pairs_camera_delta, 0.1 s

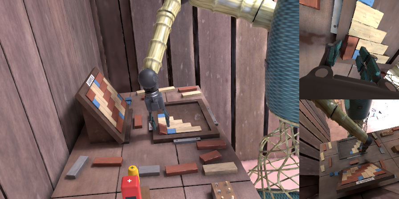R 52 111 1126, 25 88 41, 97 -23 -10, 54. Base. Camera 642, -10 -90 -42

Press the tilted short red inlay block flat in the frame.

position x=+2 y=+12 z=+5 rotation rx=-0.3 ry=-0.2 rz=+0.6 | base forward=+0 left=+0 turn_left=+0.0
